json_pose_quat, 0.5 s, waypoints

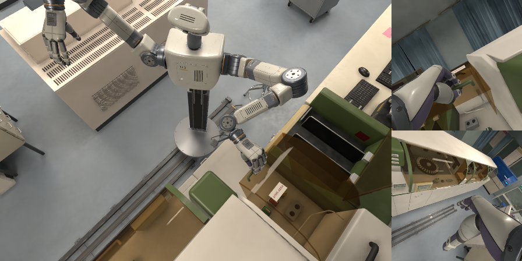R 353 -398 1723, 0 0 -100, 100 0 0, 96, tips 15 -12 123, 21 106 124, 4 106 125, -13 107 122, -28 104 102. L 614 349 1443, 52 43 -74, -42 -62 -66, 0, tips 15 -44 123, 23 -53 124, 5 -48 123, -12 -49 120, -27 -57 109. Base. Camera 886 158 2374, -40 -8 -91, -17 99 -1
{"right": {"position": [0.353, -0.398, 1.723], "rotation": [0.000, 0.707, 0.707, -0.001], "gripper": 0.096, "thumb": [0.015, -0.012, 0.123], "index": [0.021, 0.106, 0.124], "middle": [0.004, 0.106, 0.125], "ring": [-0.013, 0.107, 0.122], "little": [-0.028, 0.104, 0.102]}, "left": {"position": [0.614, 0.349, 1.443], "rotation": [0.309, -0.880, 0.306, -0.190], "gripper": 0.000, "thumb": [0.015, -0.044, 0.123], "index": [0.023, -0.053, 0.124], "middle": [0.005, -0.048, 0.123], "ring": [-0.012, -0.049, 0.120], "little": [-0.027, -0.057, 0.109]}, "base": [0.000, 0.000, 0.000]}

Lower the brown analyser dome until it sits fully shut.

{"right": {"position": [0.352, -0.400, 1.723], "rotation": [0.000, 0.707, 0.707, 0.000]}, "left": {"position": [0.602, 0.333, 1.319], "rotation": [0.309, -0.882, 0.306, -0.183], "thumb": [0.018, -0.066, 0.112], "index": [0.020, -0.039, 0.117], "middle": [0.005, -0.044, 0.121], "ring": [-0.012, -0.048, 0.120], "little": [-0.025, -0.053, 0.108]}}
